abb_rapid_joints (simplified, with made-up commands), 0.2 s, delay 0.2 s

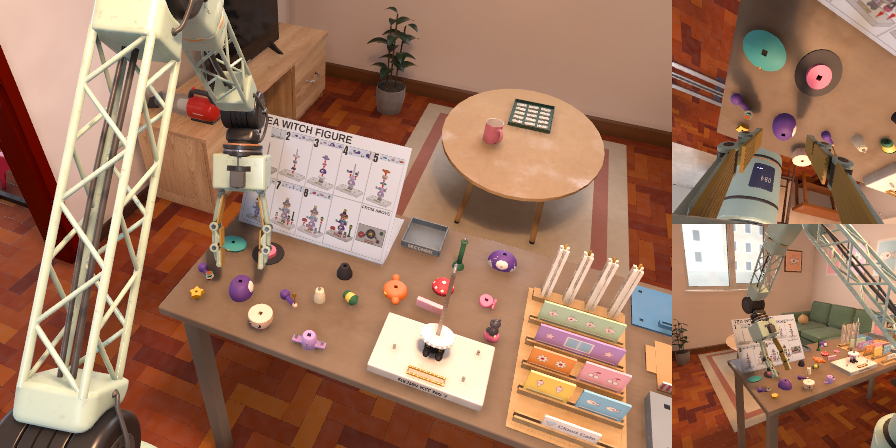R joints -12 41 106 -5 64 -4, 601 96 83, -49 -18 -85, 33 -94 1, 84. Torso joints 13. Camera -125 -415 956, 70 27 -66, 38 -92 3
MoveAbsJ [-12.0,41.1,106.0,-4.7,64.5,-4.1], v10, fine, tool0;
g_MoveTo 83.7;
Set_torso [13.0];

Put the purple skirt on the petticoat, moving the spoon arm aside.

MoveAbsJ [-11.9,41.0,106.2,-4.2,63.8,-4.6], v10, fine, tool0;
